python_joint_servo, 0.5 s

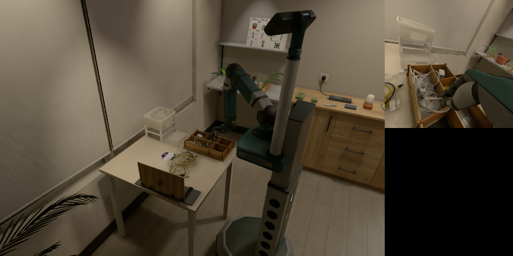R joints 24 55 131 -50 30, 475 -148 119, 27 21 -94, 68 -73 4, 0, tips 15 41 125, 24 48 125, 6 48 125. Torso joints 757. Base. Camera -329 1239 1151, 50 -70 -51, -82 -58 0
arm.servo_j([0.411, 0.968, 2.294, -0.875, 0.525])
arm.gripper.move(0.000)
arm.move_thumb(0.015, 0.041, 0.125)
arm.move_index(0.024, 0.048, 0.125)
arm.move_middle(0.006, 0.048, 0.125)
torso.move(0.757)
base.move(0.000, 0.000, 0.000)

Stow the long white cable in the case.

arm.servo_j([0.360, 0.917, 2.015, -0.200, 0.248])
arm.move_thumb(0.017, 0.060, 0.118)
arm.move_index(0.021, 0.040, 0.122)
arm.move_middle(0.005, 0.041, 0.121)
